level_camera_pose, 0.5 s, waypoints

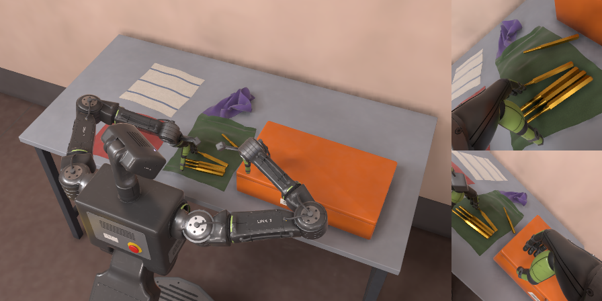R 54 1384 1187, -3 100 1, 21 0 98, 36, tips 15 21 124, 21 73 125, 4 72 126, -12 73 121, -27 75 109. L -181 1534 1348, -1 98 -19, -38 -18 -91, 96, tips 15 12 123, 21 -106 124, 4 -106 126, -12 -107 122, -27 -102 103. Base. Camera 1562, -2 74 67, 100 2 0
R514846547497600501521500598036t500500500i500500500m500500500r500500500l500500500 L455884587499598481462482409096t500500500i500500500m500500500r500500500l500500500 B500500500

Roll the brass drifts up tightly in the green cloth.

Rr500501500l500499500 L458883581i500499500r500501500l500498499
